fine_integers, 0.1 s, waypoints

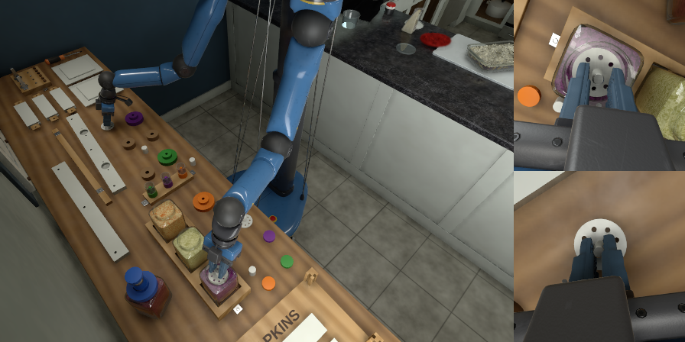R 569 -498 894, 31 -14 -94, -38 -92 1, 11. L 646 443 1026, 33 9 -94, 28 -96 0, 22. Base. Camera 804 764 1913, -43 -45 -78, -74 67 1
56948,-49793,89425,29648,-5883,5215,1073,64641,44302,102621,-30179,-4308,-5355,2180,0,0,0

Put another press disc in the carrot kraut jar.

56885,-48380,92425,29705,-5920,5299,826,63966,43564,105621,-30172,-4308,-5376,3180,16,-37,6
